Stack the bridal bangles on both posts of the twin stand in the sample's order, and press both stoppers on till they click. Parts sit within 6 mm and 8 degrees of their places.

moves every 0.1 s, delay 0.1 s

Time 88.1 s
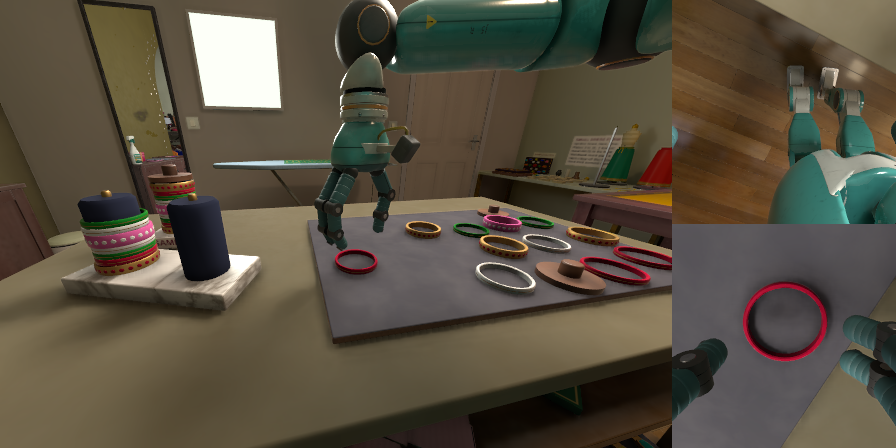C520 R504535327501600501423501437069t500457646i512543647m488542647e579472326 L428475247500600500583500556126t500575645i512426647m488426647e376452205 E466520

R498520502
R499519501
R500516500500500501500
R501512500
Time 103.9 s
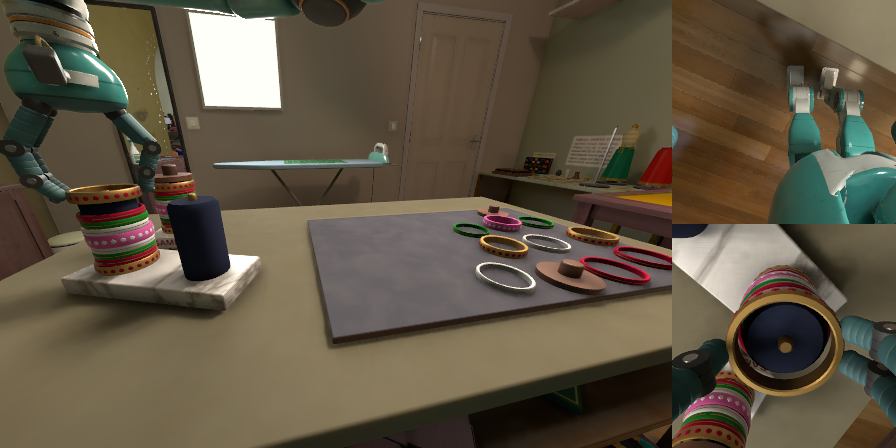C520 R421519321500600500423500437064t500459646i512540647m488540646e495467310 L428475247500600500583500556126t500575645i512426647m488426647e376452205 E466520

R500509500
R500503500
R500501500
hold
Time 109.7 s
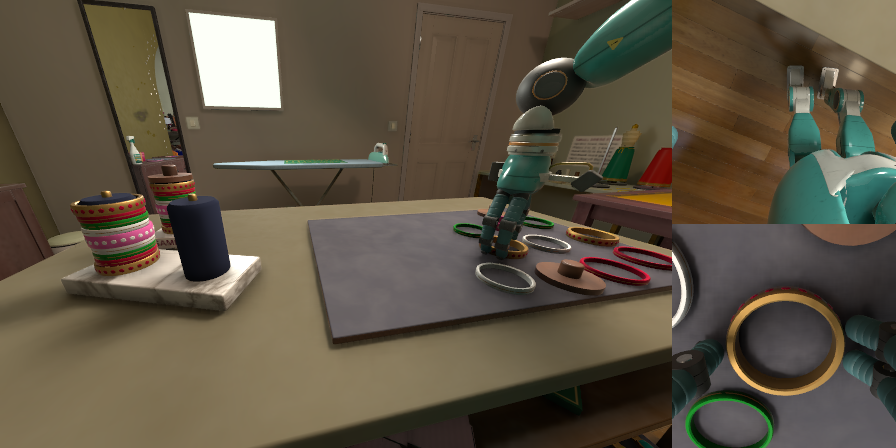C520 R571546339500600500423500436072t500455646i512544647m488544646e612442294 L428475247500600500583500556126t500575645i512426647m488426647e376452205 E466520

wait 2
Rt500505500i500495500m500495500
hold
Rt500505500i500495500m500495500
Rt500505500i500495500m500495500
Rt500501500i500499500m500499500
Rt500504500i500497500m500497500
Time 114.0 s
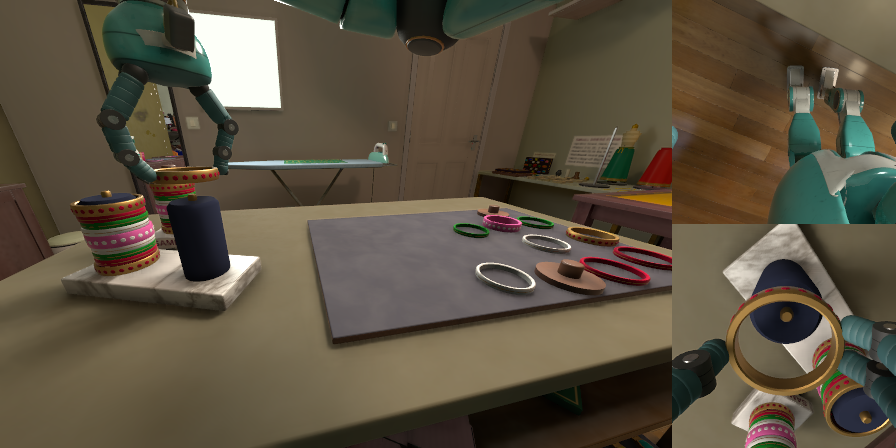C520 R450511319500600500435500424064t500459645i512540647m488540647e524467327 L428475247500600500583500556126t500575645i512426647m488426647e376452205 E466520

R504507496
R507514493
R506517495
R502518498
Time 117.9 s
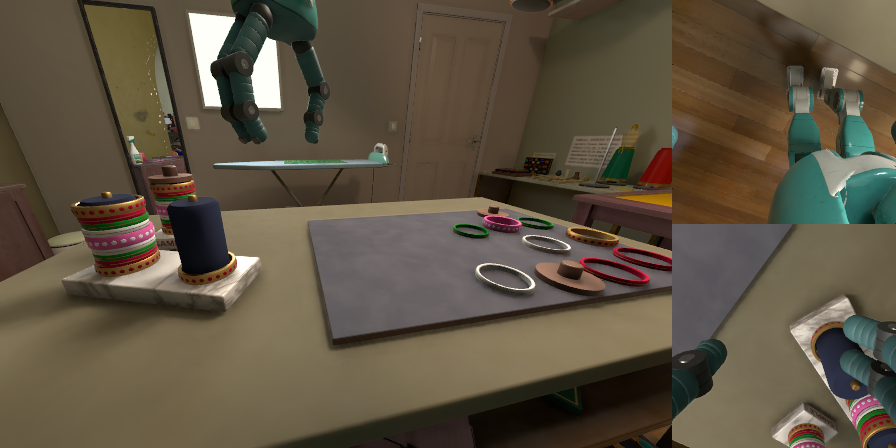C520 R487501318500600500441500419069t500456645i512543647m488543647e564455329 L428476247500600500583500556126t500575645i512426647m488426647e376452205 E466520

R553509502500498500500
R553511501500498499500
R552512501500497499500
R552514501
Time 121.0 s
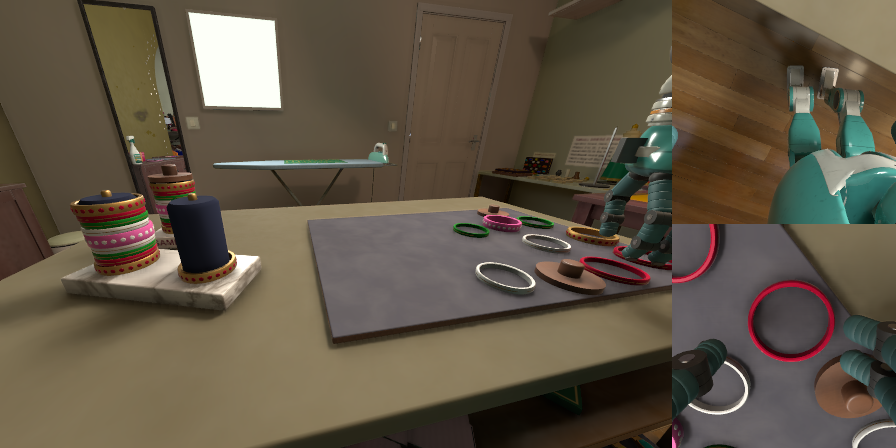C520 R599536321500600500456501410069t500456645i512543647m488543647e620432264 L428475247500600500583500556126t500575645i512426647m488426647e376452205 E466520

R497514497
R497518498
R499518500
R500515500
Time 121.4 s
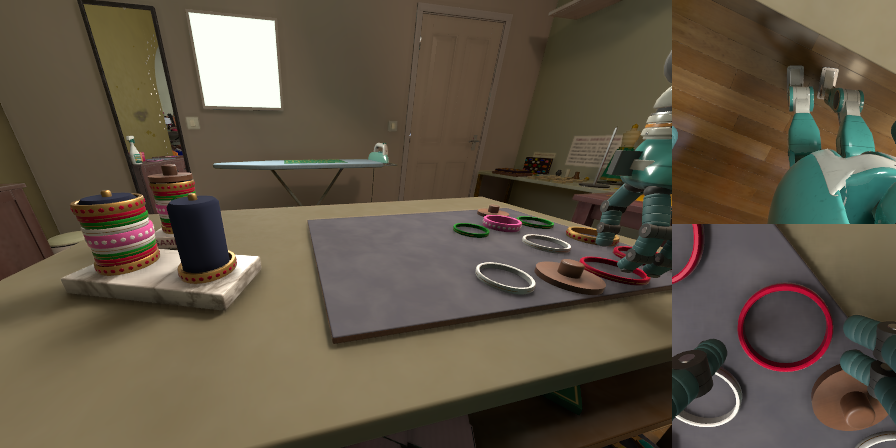C520 R598542320500600500456500410069t500456645i512543647m488543647e619433269 L428475247500600500583500556126t500575645i512426647m488426647e376452205 E466520

R501511500
hold
R500502500
hold
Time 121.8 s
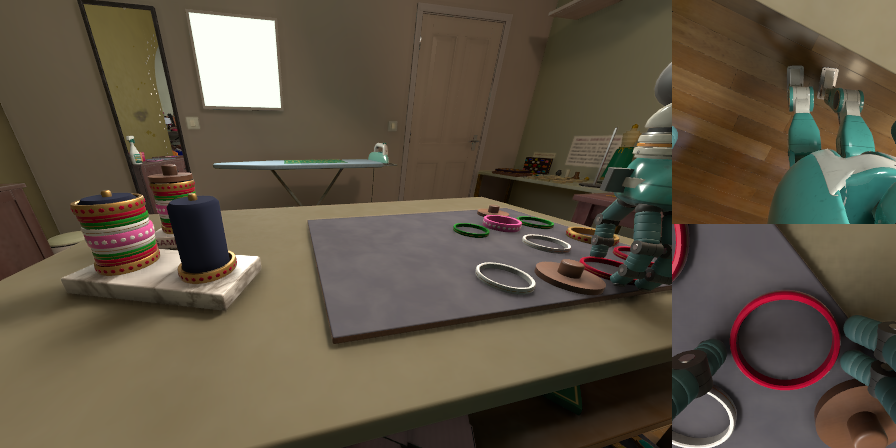C520 R598546320500600500456500410069t500456645i512543647m488543647e619434271 L428475247500600500583500556126t500575645i512426647m488426647e376452205 E466520

hold
R500501500500500500500t500505500i500495500m500495500
hold
R500500500t500505500i500495500
Rt500505500i500495500m500495500
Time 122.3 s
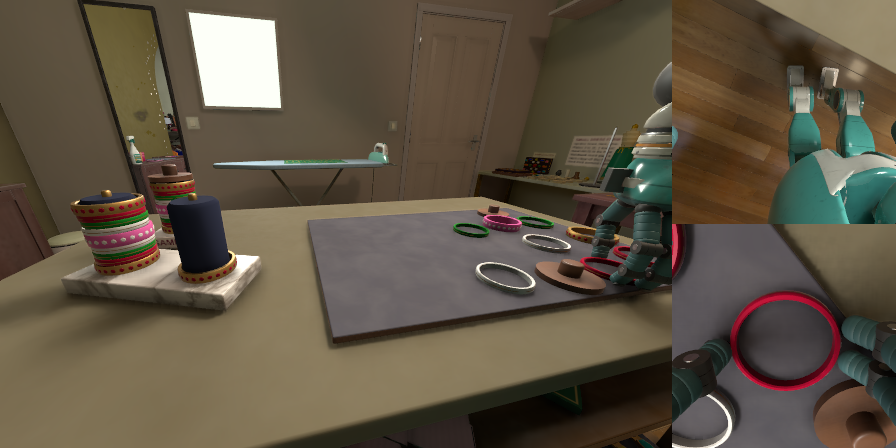C520 R598546320500600499456499410063t500460646i512541647m488540647e619434271 L428475247500600500583500556126t500575645i512426647m488426647e376452205 E466520

Rt500501500i500495500m500500499
Rt500499500i500499500
Rt500502500i500499500m500498500
R500499500
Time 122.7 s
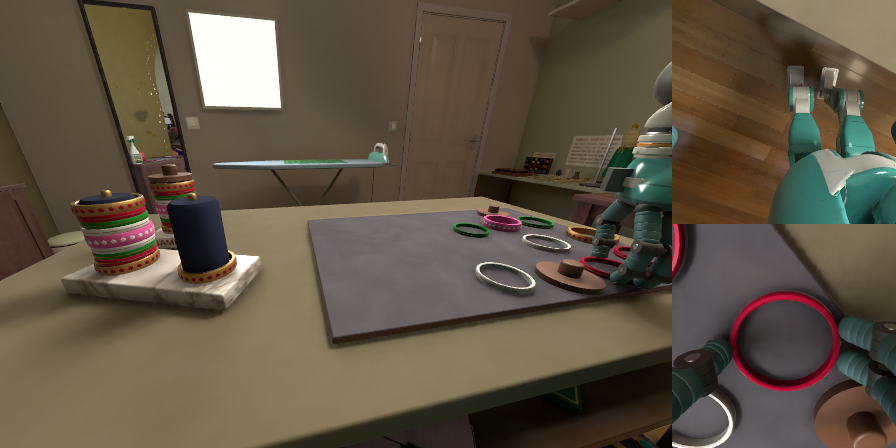C520 R598546320500600500456500410063t500460646i512540647m488540646e619434271 L428475247500600500583500556126t500575645i512426647m488426647e376452205 E466520

R500498500
R500496500
R497488500e503499491
R492480500
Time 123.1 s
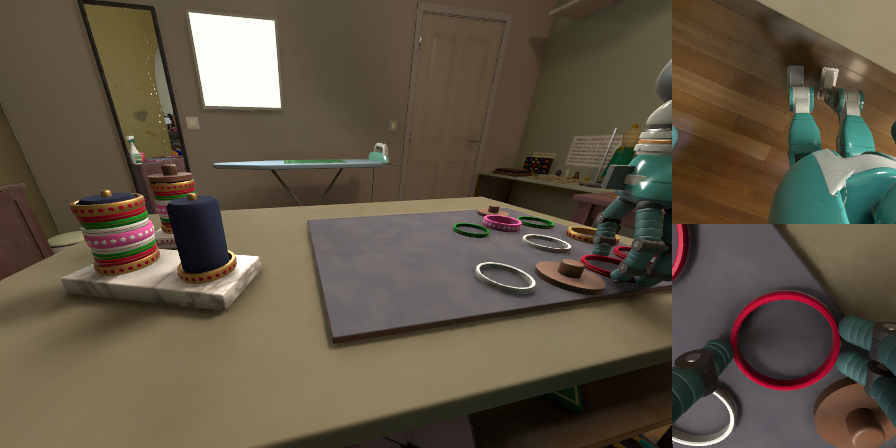C520 R598543320500600500456500410062t500461646i512540647m488540647e619434268 L428475247500600500583500556126t500575645i512426647m488426647e376452205 E466520

R478473499
R464470498
R454472498
R449477498499500501500e499505512
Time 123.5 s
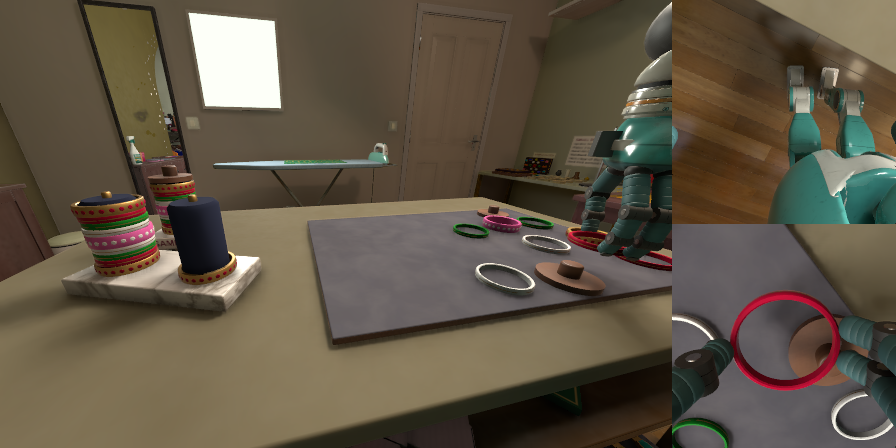C520 R584531320501600501456501410062t500461646i512540647m488540647e619432266 L428476247500600500583500556126t500575645i512426647m488426647e376452205 E466520

R447481498499499501500e500510520
R447483498
R446485498
R446486498499500500500
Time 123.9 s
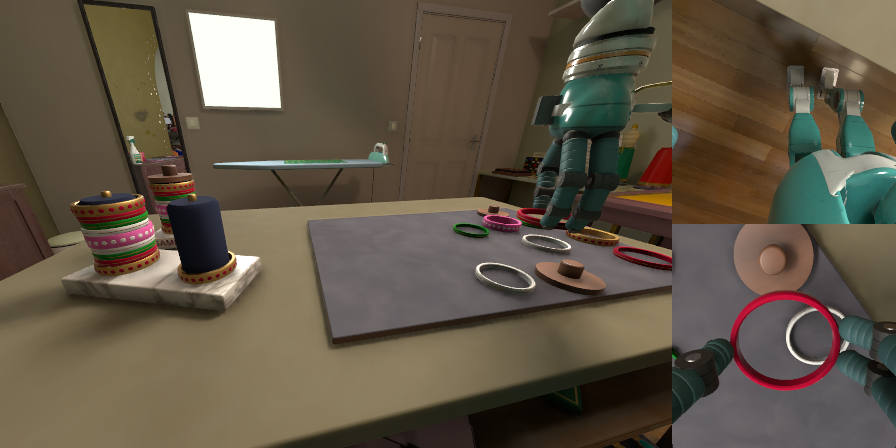C520 R561523319500600500457501410062t500461646i512540647m488540647e617436278 L428475247500600500583500556126t500575645i512426647m488426647e376452205 E466520

R446487499
R445489499
R445490498
R445490498
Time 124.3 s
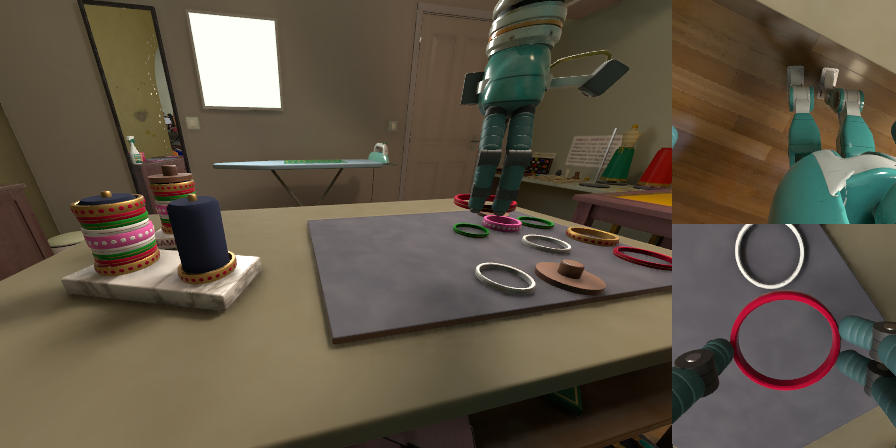C520 R537518319500600500457500410062t500461646i512540647m488540647e609446300 L428475247500600500583500556126t500575645i512426647m488426647e376452205 E466520

R445491499e457527551
R445492499499500500500e453522546
R445492499
R444493498
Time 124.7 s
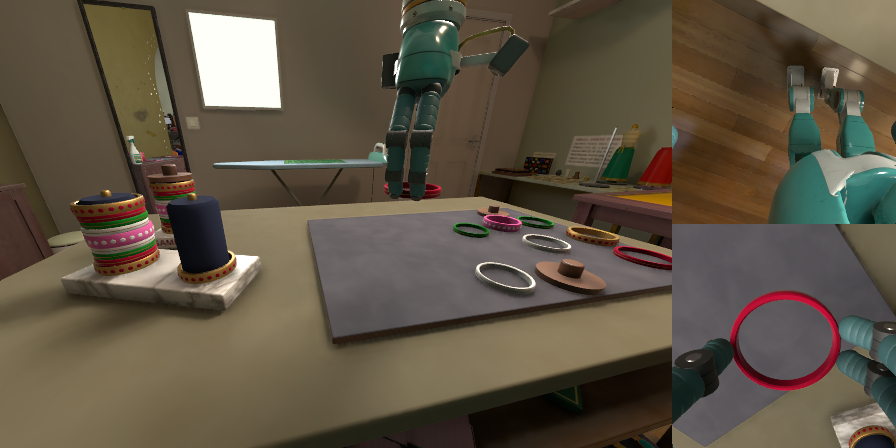C520 R513514318501600500456500410062t500461646i512540647m488540647e588456320 L428475247500600500583500556126t500575645i512426647m488426647e376452205 E466520

R444494498
R444494499500500501500
R444494499
R444495499
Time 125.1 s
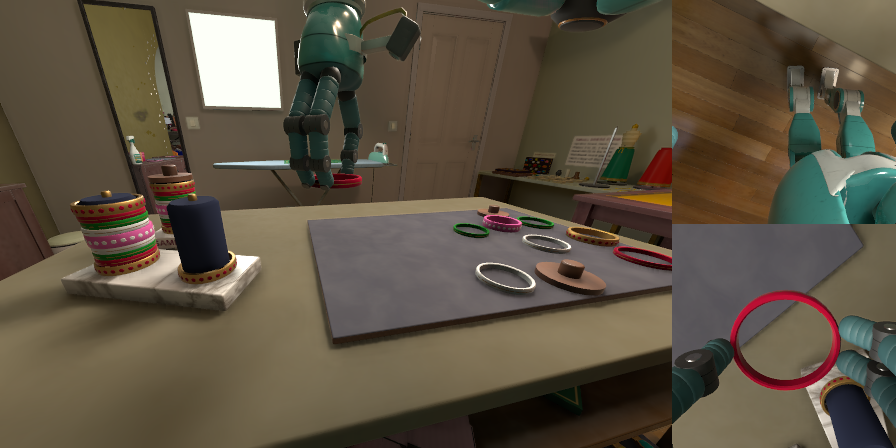C520 R489511317500600500456500410062t500461646i512540647m488540647e563461330 L428475247500600500583500556126t500575645i512426647m488426647e376452205 E466520

R444496499
R444497499e445499500
R445499499
R448501499
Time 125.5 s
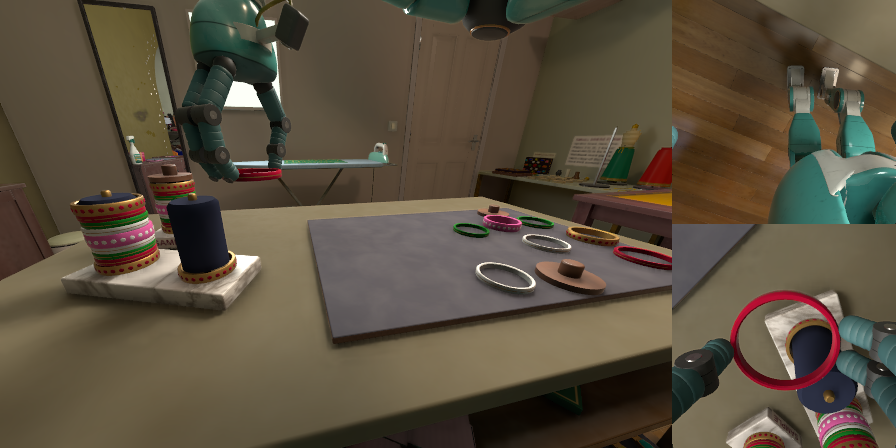C520 R465510317501600500456500410062t500461646i512540647m488540647e538462330 L428475247500600500583500556126t500575645i512426647m488426647e376452205 E466520

R459504499500500501500
R473506499
R487504500
R496501500
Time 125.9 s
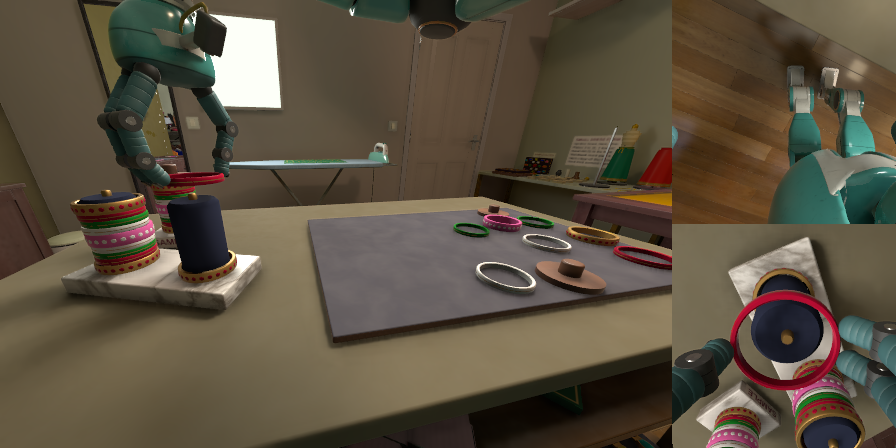C520 R452512316500600500456500410062t500461646i512540647m488540647e526463328 L428475247500600500583500556126t500575645i512426647m488426647e376452205 E466520

hold
hold
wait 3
R501500501
hold
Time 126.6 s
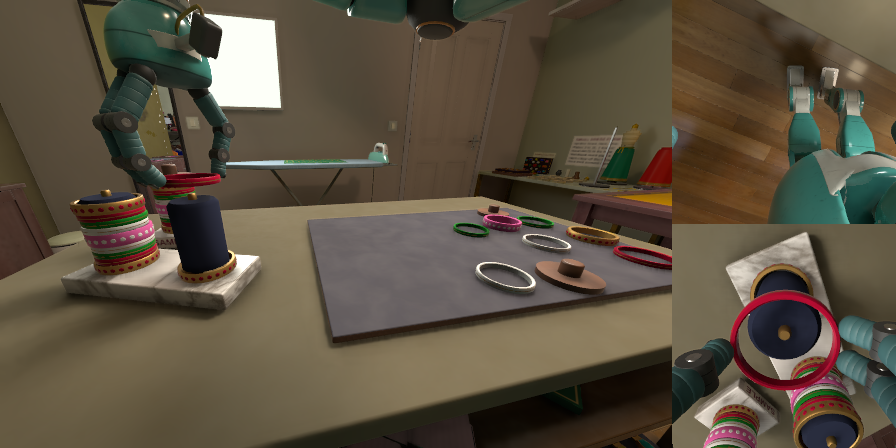C520 R452512316500600500456500410062t500461646i512540647m488540647e526463328 L428475247500600500583500556126t500575645i512426647m488426647e376452205 E466520

hold
hold
R499506500
R499512500
R499515500
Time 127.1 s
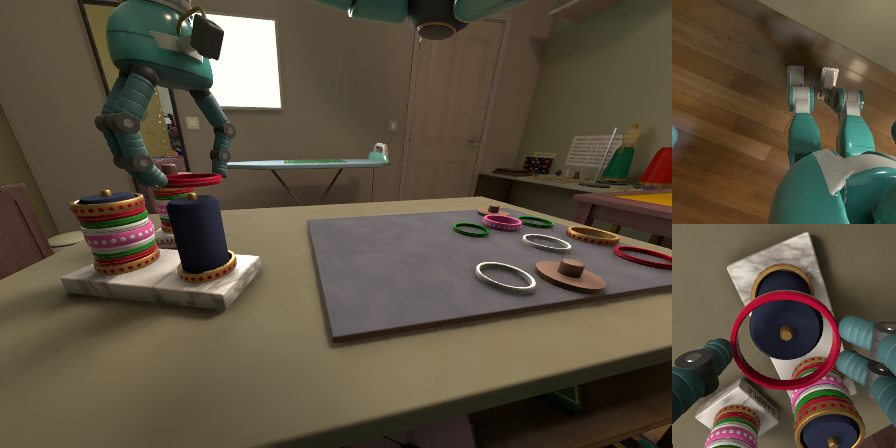C520 R452513316500600500456500410062t500461646i512540647m488540647e526464328 L428475247500600500583500556126t500575645i512426647m488426647e376452205 E466520

R499516500
R500521500
R500528500
R500536500
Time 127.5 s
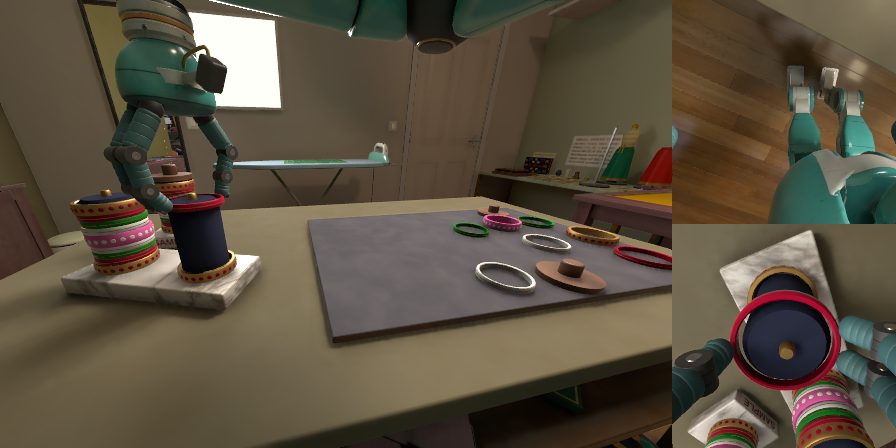C520 R452522317500600500456500410062t500461646i512540647m488540647e526469328 L428475247500600500583500556126t500575645i512426647m488426647e376452205 E466520

R500539500
R500534500
R500524500
R500513500
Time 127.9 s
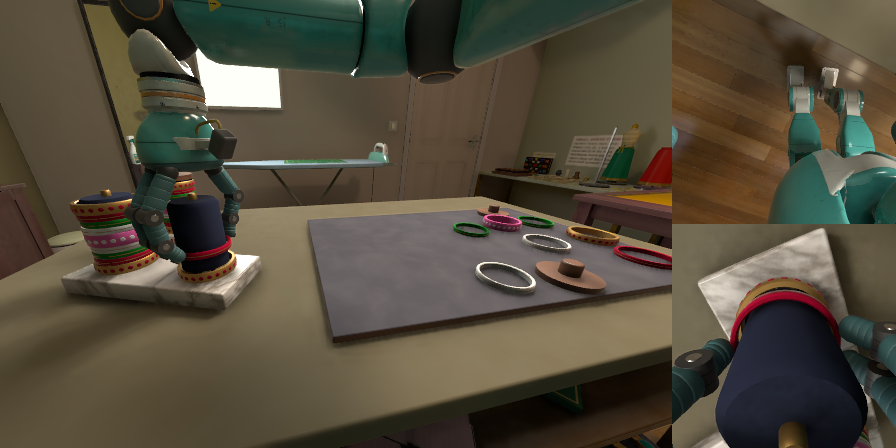C520 R452536316500600500457500410062t500461646i512540647m488540647e526476328 L428475247500600500583500556126t500575645i512426647m488426647e376452205 E466520

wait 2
Rt500501500m500499500
hold
Rt500499500i500501500m500501500
Rt500498500i500503500m500502500
Rt500497500i500504500m500503500
Ri500503500
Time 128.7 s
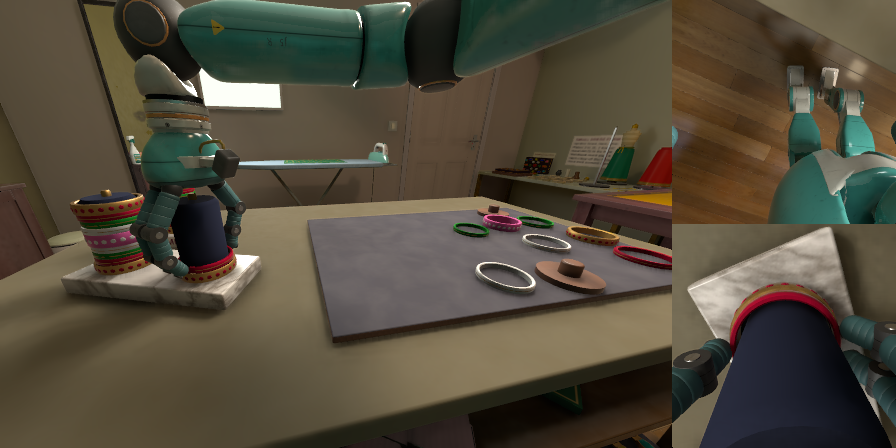C520 R451538316500600500457500410067t500459646i512543647m488542647e526477328 L428475247500600500583500556126t500575645i512426647m488426647e376452205 E466520

Rt500497500i500501500m500501500
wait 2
R500499500
hold
R500499500
R500497500
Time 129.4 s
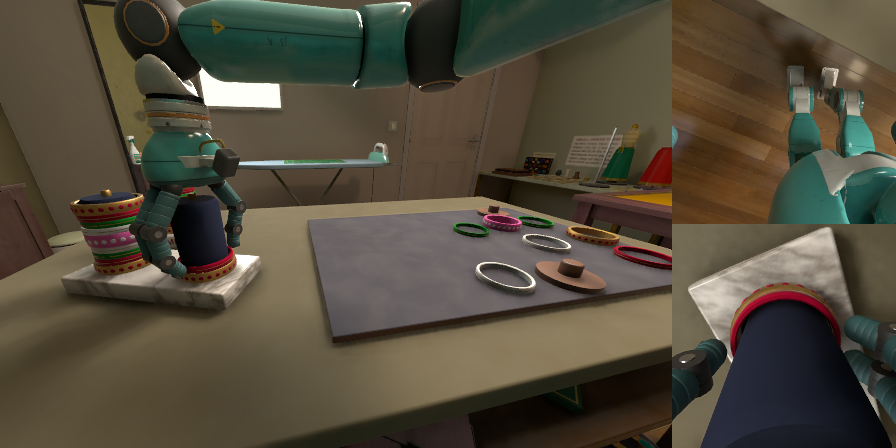C520 R451538316500600500457500410070t500456646i512543647m488543647e526477328 L428475247500600500583500556126t500575645i512426647m488426647e376452205 E466520

R500489500
R500479500
R500464500
R501453500
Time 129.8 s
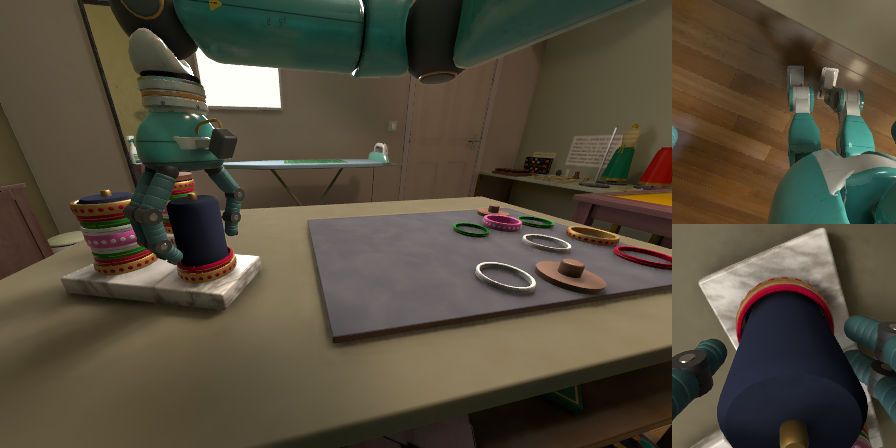C520 R452529316500600500457500410070t500456646i512543647m488543647e527472328 L428475247500600500583500556126t500575645i512426647m488426647e376452205 E466520

R503447501
R507448502
R518453506
R531462511
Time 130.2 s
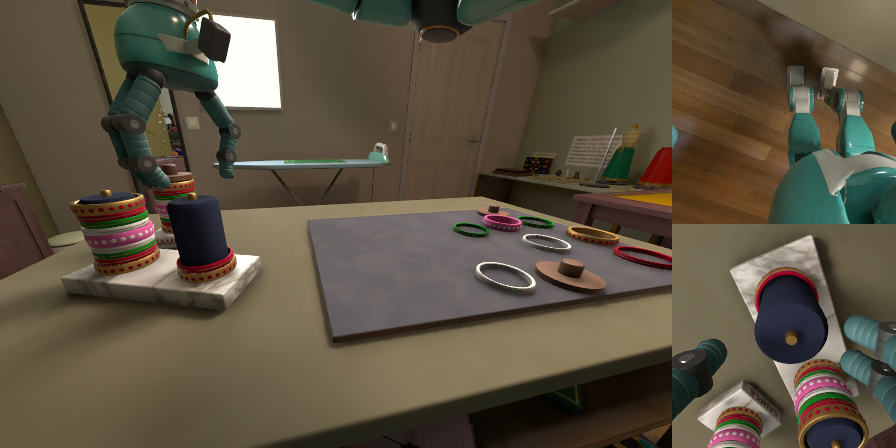C520 R455507318500600500456500410070t500456646i512543647m488543647e530461328 L428475247500600500583500556126t500575645i512426647m488426647e376452205 E466520

R542475516
R547486518
R550497518
R551503518
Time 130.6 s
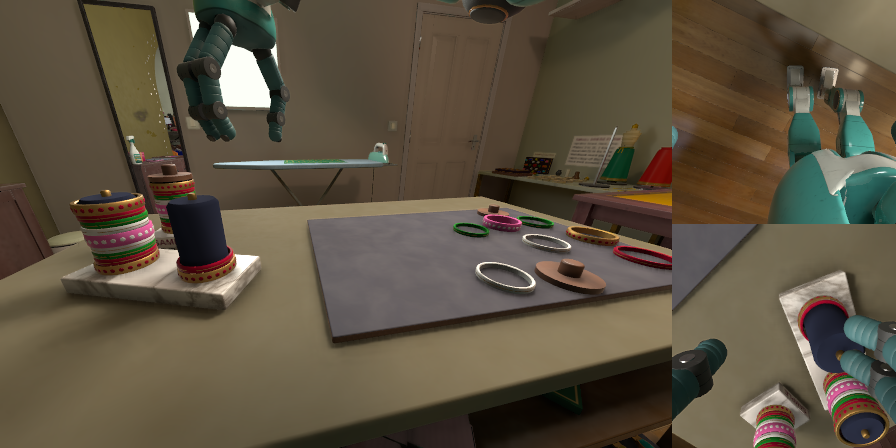C520 R475500325500600500456500410070t500456646i512543647m488543647e549458331 L428475247500600500583500556126t500575645i512426647m488426647e376452205 E466520

R550508518e552498496
R550511519
R549513518
R549515518
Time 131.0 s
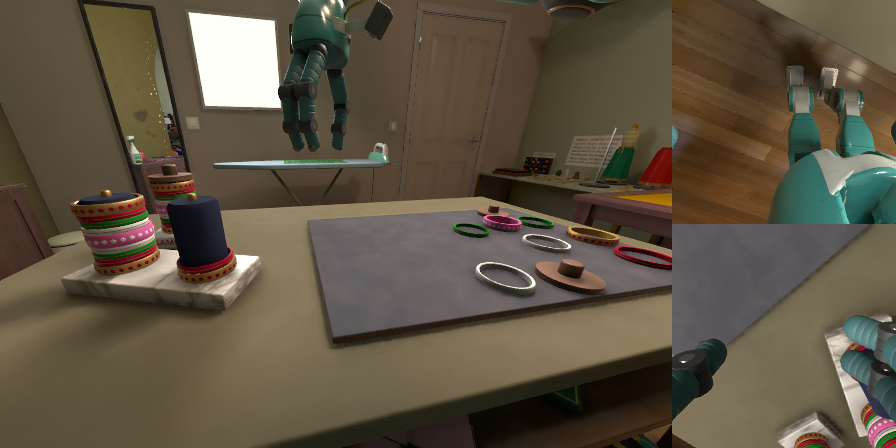C520 R497504333500600500456499410070t500456646i512543647m488543647e571458328 L428475247500600500583500556126t500575645i512426647m488426647e376452205 E466520

R548517518501500500500
R548517518
R547518518
R547519518
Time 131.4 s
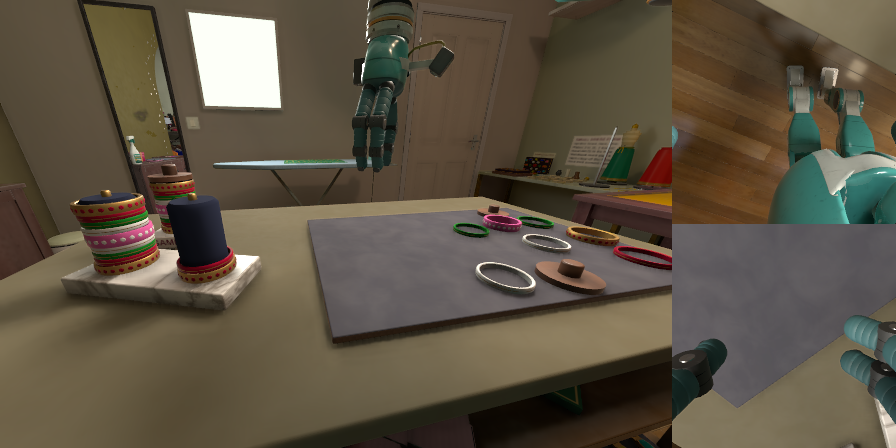C520 R517512341499600500456500410070t500456646i512543647m488543647e590457319 L428475247500600500583500556126t500575645i512426647m488426647e376452205 E466520

R547520518
R547521517
R546522517
R546522518501500500500
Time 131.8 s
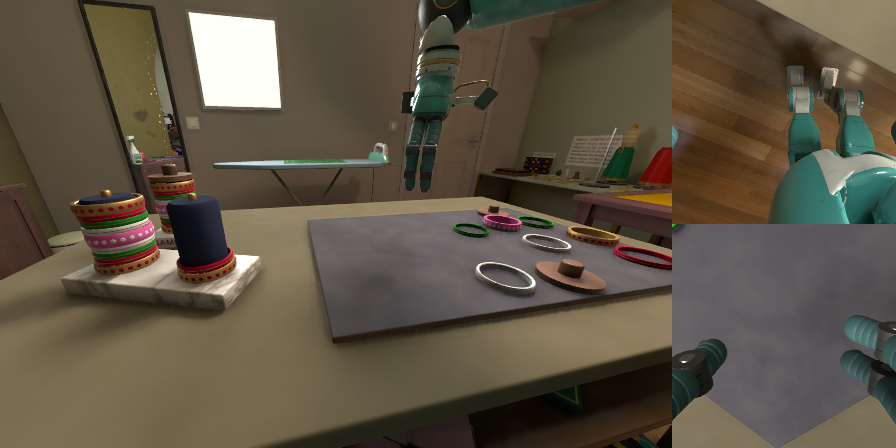C520 R538521348500600499457499410070t500456646i512543647m488543647e602454310 L428475247500600500583500556126t500575645i512426647m488426647e376452205 E466520

R546522518
R546522518
R545522517
R542520517
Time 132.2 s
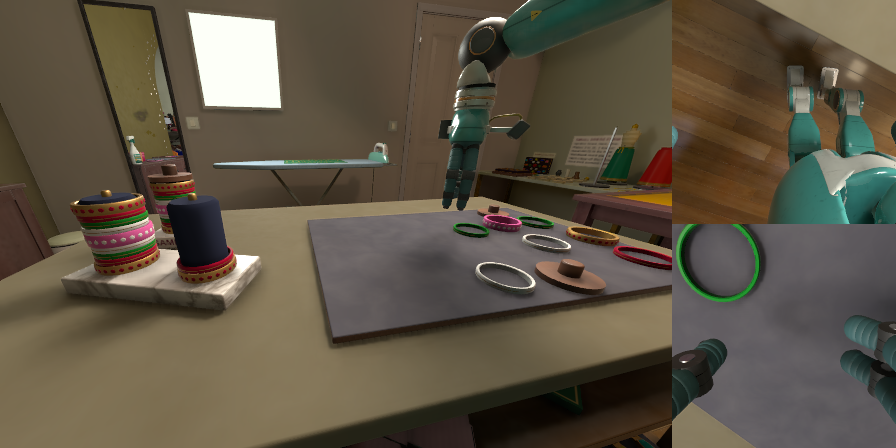C520 R558531356499600499457499410070t500456646i512543647m488543647e608450303 L428475247500600500583500556126t500575645i512426647m488426647e376452205 E466520

R534516513
R524511509501500499500
R512505505
hold
